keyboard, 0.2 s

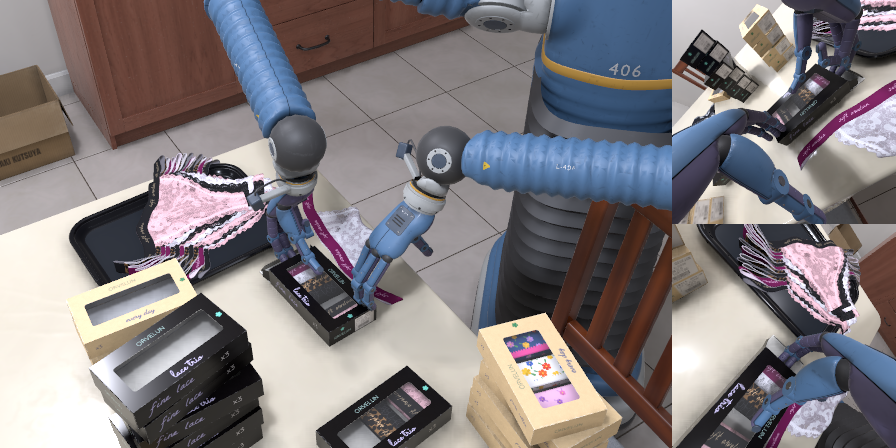R -78 967 961, 29 87 -40, -51 49 71, 84, tips 15 -8 141, 24 91 142, 6 91 142, -9 31 70. L 76 956 922, 9 99 11, 80 -14 58, 116, tips 15 27 139, 23 -111 142, 6 -111 142, -10 -112 137. Camera 1016, -2 68 74, 100 2 0

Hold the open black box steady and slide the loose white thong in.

R> a6 r14 w7 i2 j2
